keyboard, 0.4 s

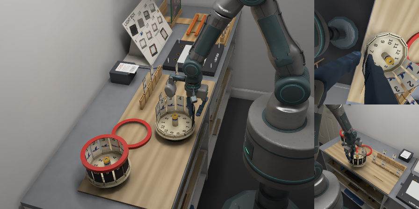R 82 1025 1119, -2 100 -1, -95 -1 32, 16. Base. Camera 1175, -5 65 76, 100 7 0

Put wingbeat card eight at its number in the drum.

> a2 r36 w2
